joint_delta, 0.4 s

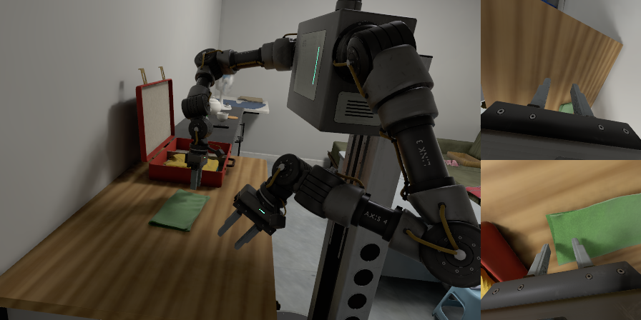R joints 79 31 -124 108 -46 -20 -5, 420 -207 51, 3 12 -99, 24 96 12, 42. L joints -22 37 -19 142 -22 -74 145, 322 251 119, 57 -9 -82, 81 -12 57, 40. Torso joints 864. Base. Camera 398 898 520, -11 -94 -31, -99 9 10

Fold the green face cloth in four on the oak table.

R469497499463529500464500 B500500500
